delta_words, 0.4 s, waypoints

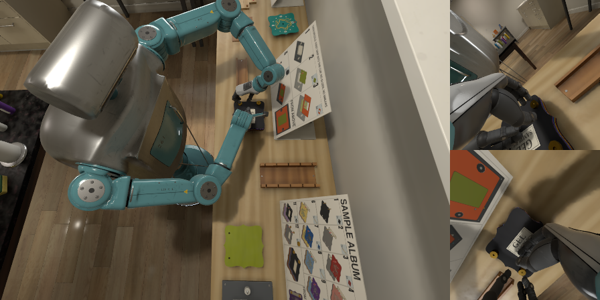R 54 837 469, 14 39 91, -6 92 -39, 4, tips 15 37 125, 21 57 125, 4 56 125. L 35 828 525, 0 100 1, 100 0 -3, 26, tips 15 -26 125, 24 -67 125, 6 -67 125. Base. Camera 1718, -6 95 32, 100 6 0

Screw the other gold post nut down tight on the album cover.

R down 14 near 1 tipaway 1 tipright 1 open 8t499499500i500500500m500517504 L right 14 down 1 ccw 30 close 1t500499500i500500500m500500500
